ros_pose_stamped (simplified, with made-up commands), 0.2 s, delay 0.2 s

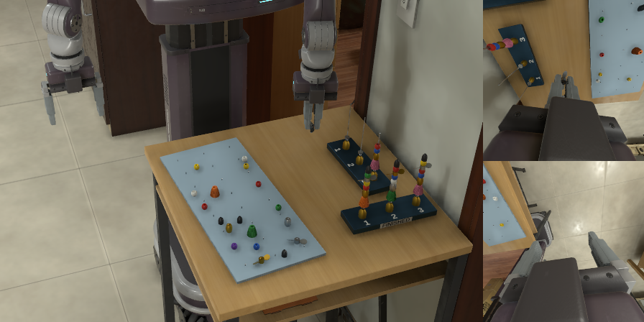R 315 -441 1025, 0 0 -100, 0 -100 0, 94. L 441 71 965, 0 0 -100, -32 -95 0, 11. Camera 1735 -584 1937, -75 28 -60, 34 94 1
right_pose: {position: {x: 0.3152, y: -0.4413, z: 1.0251}, orientation: {x: -1.000, y: 0.000, z: 0.000, w: 0.001}}
right_gripper: {position: 0.0940}
left_pose: {position: {x: 0.4406, y: 0.0709, z: 0.9651}, orientation: {x: 0.987, y: -0.160, z: -0.002, w: 0.002}}
left_gripper: {position: 0.0111}

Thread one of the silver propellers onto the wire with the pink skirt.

right_pose: {position: {x: 0.3153, y: -0.4412, z: 1.0252}, orientation: {x: -1.000, y: 0.000, z: 0.000, w: 0.000}}
left_pose: {position: {x: 0.4894, y: 0.1607, z: 0.9962}, orientation: {x: 1.000, y: -0.013, z: -0.004, w: -0.003}}
left_gripper: {position: 0.0086}
